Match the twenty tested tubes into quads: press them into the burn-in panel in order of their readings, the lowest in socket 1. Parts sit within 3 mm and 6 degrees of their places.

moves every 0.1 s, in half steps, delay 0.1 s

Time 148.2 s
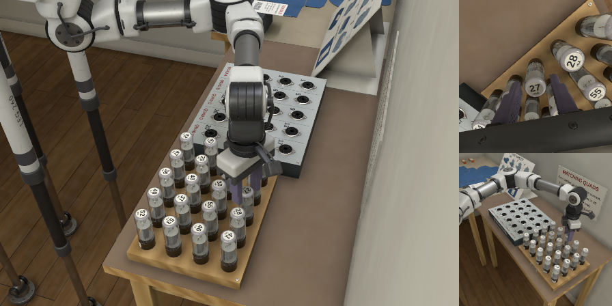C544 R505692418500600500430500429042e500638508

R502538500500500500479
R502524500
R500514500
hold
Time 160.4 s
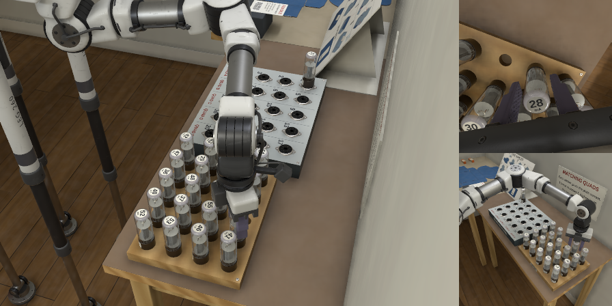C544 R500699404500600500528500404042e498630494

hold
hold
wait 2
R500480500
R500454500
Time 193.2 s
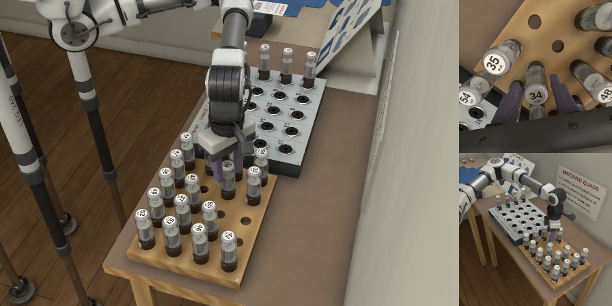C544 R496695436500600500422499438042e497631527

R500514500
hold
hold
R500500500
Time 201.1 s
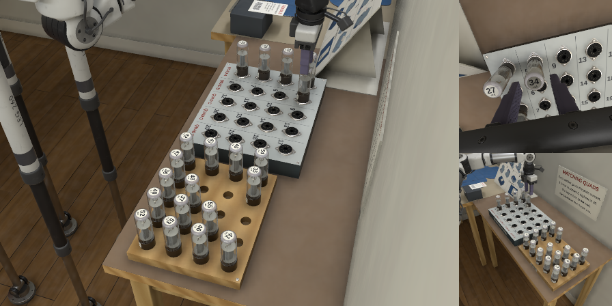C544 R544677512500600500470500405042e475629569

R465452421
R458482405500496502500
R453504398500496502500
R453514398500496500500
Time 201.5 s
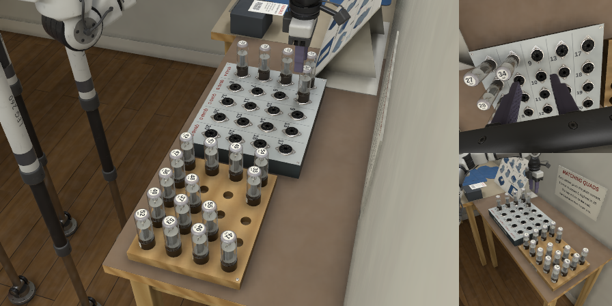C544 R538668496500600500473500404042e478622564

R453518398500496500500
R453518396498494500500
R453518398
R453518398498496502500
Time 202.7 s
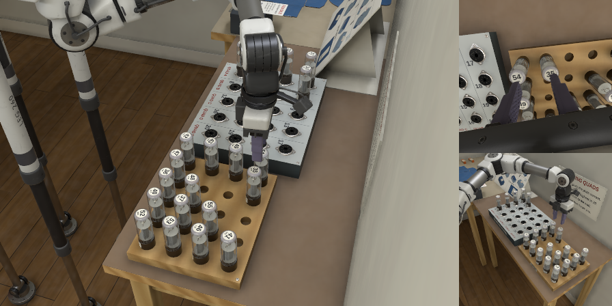C544 R511679435500600500481500402042e496622526

R491522480
R497512493498498502500
hold
R500502500500500500500
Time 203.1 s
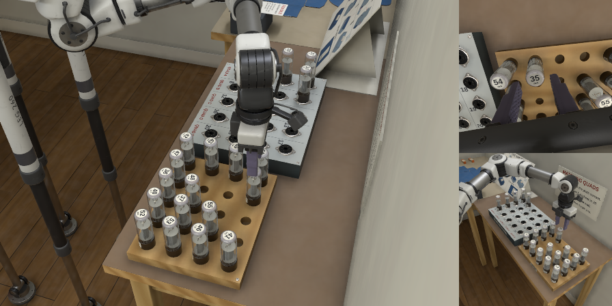C544 R509683432500600500482500402042e497624521

hold
R500500500
hold
R502508502
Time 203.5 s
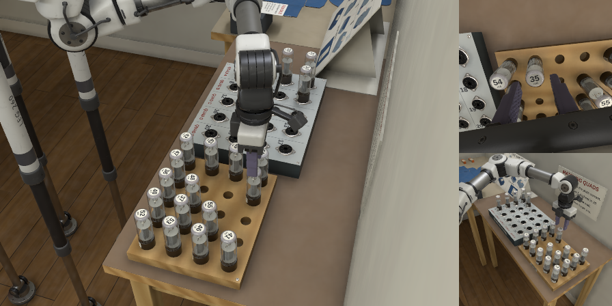C544 R509683432500600500481500402042e497624521

R502526502
R502546502
R502560502
R500562500
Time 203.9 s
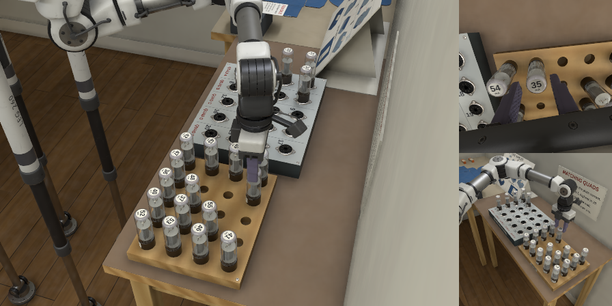C544 R509689432500600500481500402042e497626521

R500556500
R500540500500500500479
R500522500
hold
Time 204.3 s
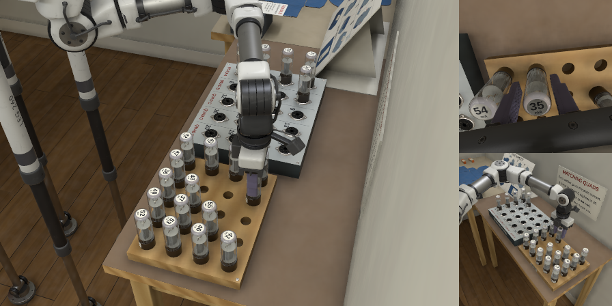C544 R509699432500600500481500402042e498632521

hold
R500500500
hold
hold
hold
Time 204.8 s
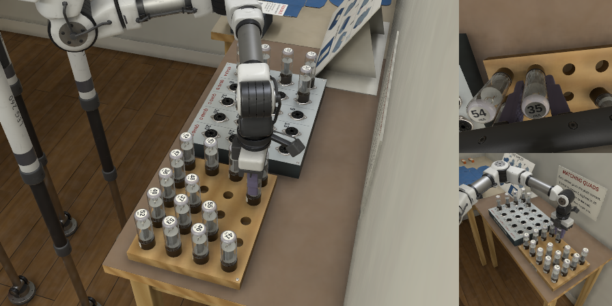C544 R509700432500600500482500402029e498632521

R500500500500500500490
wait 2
R500476500
R500450500
R500414500
R498392500
R498378498
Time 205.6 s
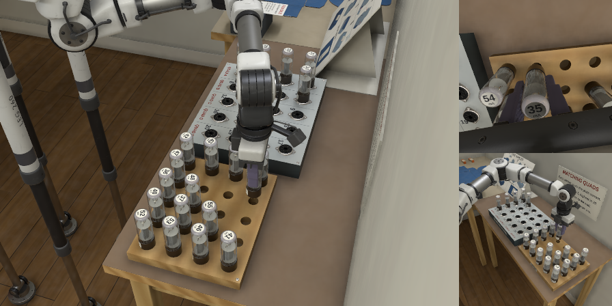C544 R509691432500600500481500402029e498628521

R498378500500502500500
R501380508500504500500
R506390523
R516422558500504500500
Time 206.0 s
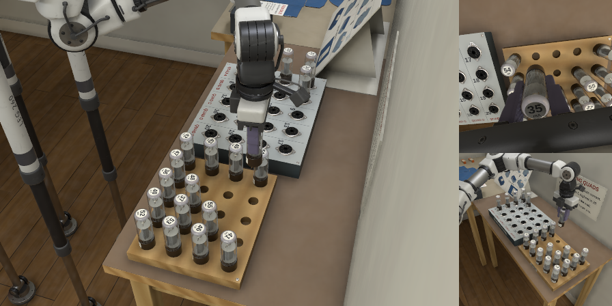C544 R509667432500600500480500402029e495617521

R525460592
R529496613502504502500
R530514617502504502500
R532524617502504500500
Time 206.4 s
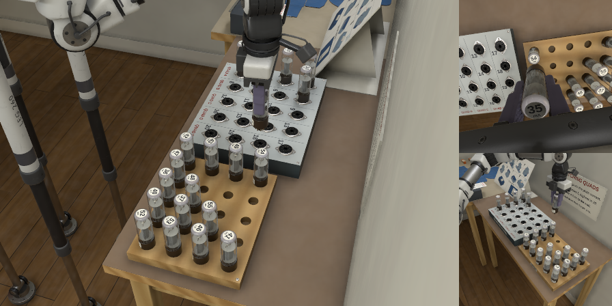C544 R513656448500600499478500403029e491613534

R532526617500504500500e463520595
R530526617502504500500
R530526617502506500500
R531526615
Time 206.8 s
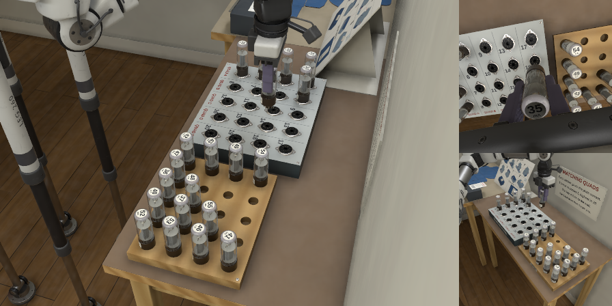C544 R519661472500600499475499403029e484618553

R530526617500504500500
R530528617502504500500
R530528617
R531534613502502498500
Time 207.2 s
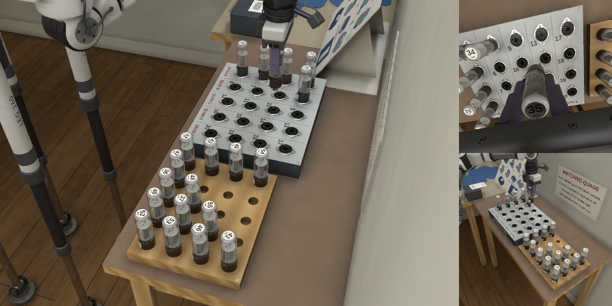C544 R525667495500600499472499404029e474624568

R529540604500502498500
R519548576
R511546544
R504532515502502500500
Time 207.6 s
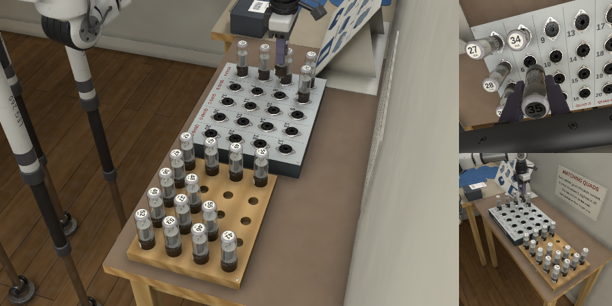C544 R530674515500600499470499404029e466630577

R501516504
hold
hold
hold
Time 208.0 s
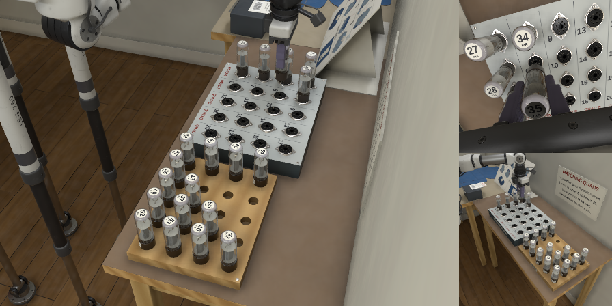C544 R530679517500600500470500405029e465632578

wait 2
R502518500
R502536500
R502550500
R502546500
R500534500
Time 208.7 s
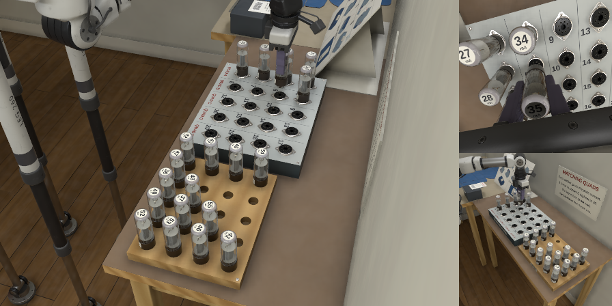C544 R530685517500600500470500405029e465635579

R500522500
R500516500
R500514500
R500508500
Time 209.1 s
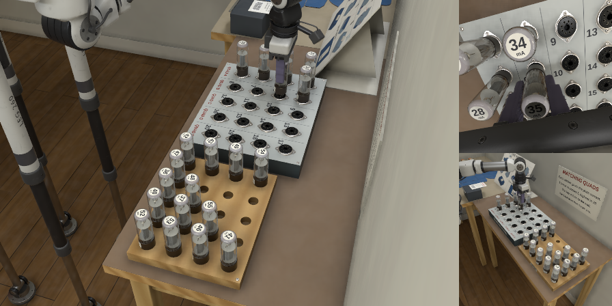C544 R531690517500600500470500405029e465638579

hold
hold
R500510500
R500522500
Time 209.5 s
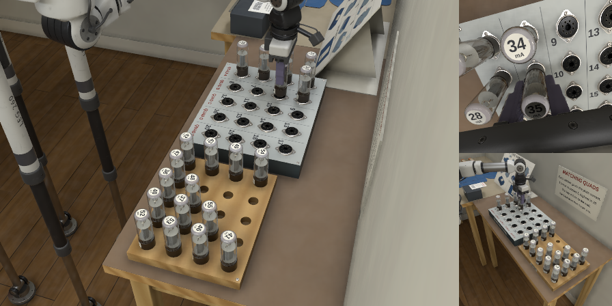C544 R531691517500600500470500405029e465638579

R500524500
R500522500
R500524500
R500522500
R500510500
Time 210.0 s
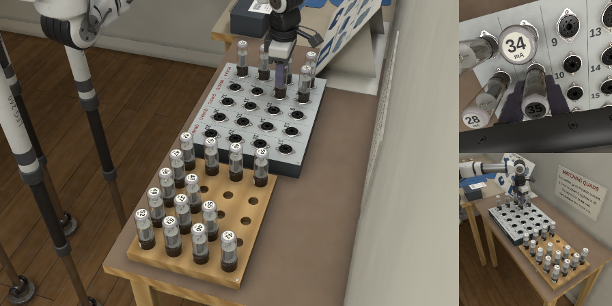C544 R530693517500600500470500405029e465639579

R500498498
R500494498
hold
hold
R500498500500500500513
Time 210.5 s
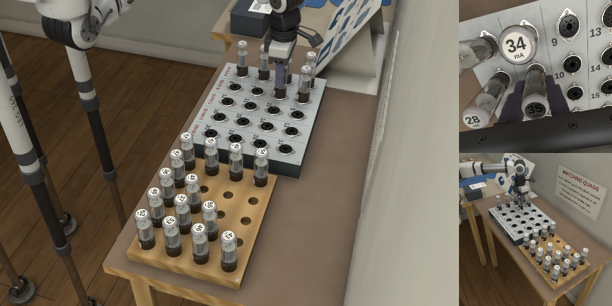C544 R530693517500600500470500405029e465639579

R500500500
hold
hold
hold
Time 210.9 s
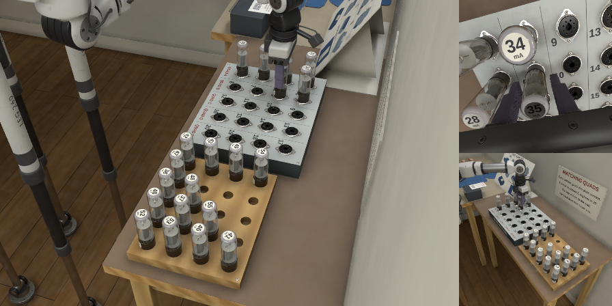C544 R530693517500600500470500405042e465639579

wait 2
R500478498
R500452498
R500416498
R497398495
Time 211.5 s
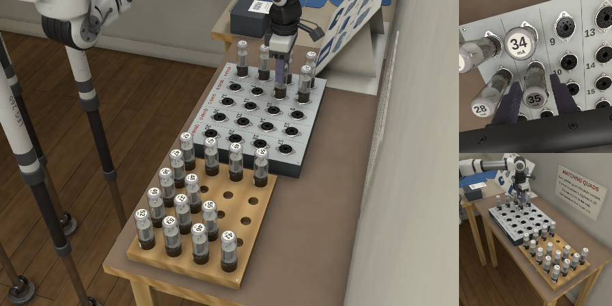C544 R530687517500600500470500405042e465637579

R482396477
R462416451500502500500
R440452427
R430482413500502502500
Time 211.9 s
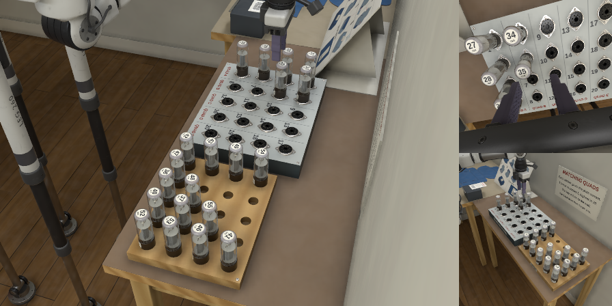C544 R526668511501600500469500405042e466627577

R423504405500504502500
R423514405
R423518405500504502500
R423516405
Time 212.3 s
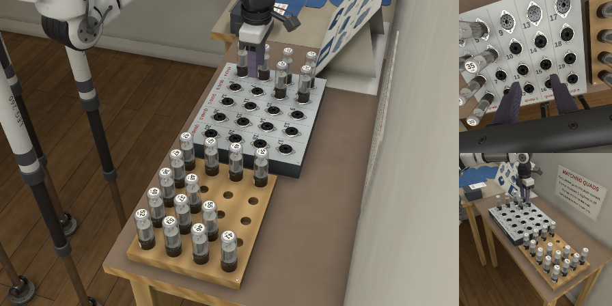C544 R511668492500600500467500406042e470624572

R423516405498504502500
R423516405
R423516405498504500500
R423516403500504500500
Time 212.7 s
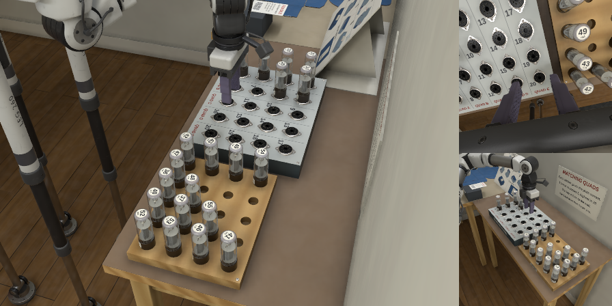C544 R496671473500600500465500406042e478622563

R425516406
R425514406500502502500
R423514405498504502500
R423516405
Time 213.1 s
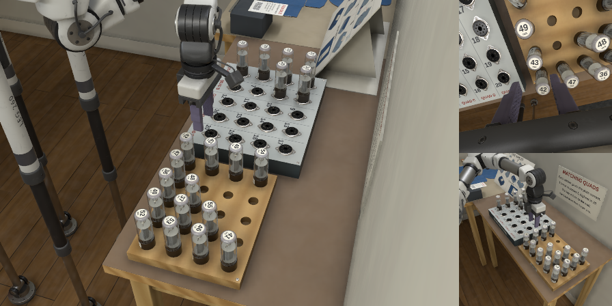C544 R481674454500600501463501407042e488619546

R425520408
R430522413498502500500e519484390
R445528432e513494411
R463530455
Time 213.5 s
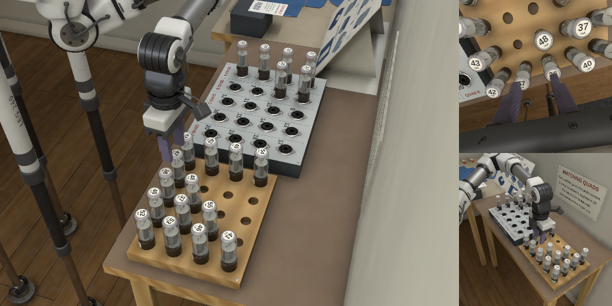C544 R467679436500600500461500408042e494616524

R483522479
R495512493
hold
hold
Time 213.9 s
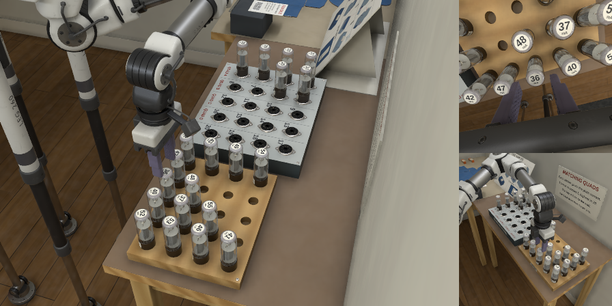C544 R464683432500600500461500408042e496617516

hold
R502518500
R502538500
R502556502
R502562502
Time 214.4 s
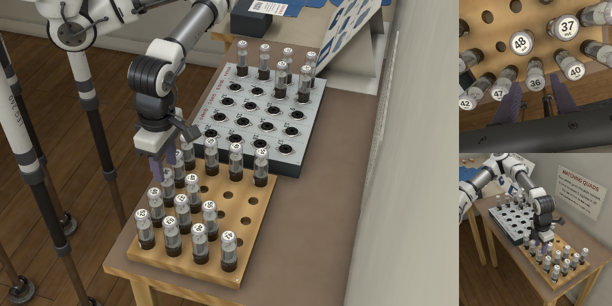C544 R464687432500600500461500408042e496618516

R502560500
R500550500500502500479
R500530500
R500514500500500500500
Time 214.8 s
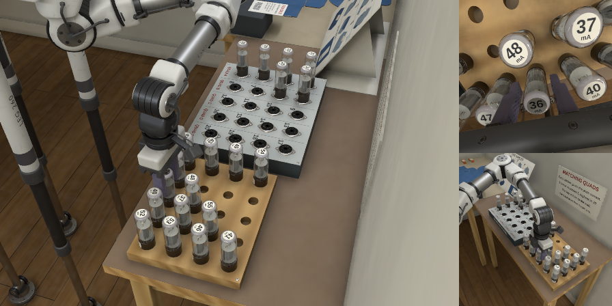C544 R464699432500600500461500408042e498624514

hold
hold
hold
hold
hold
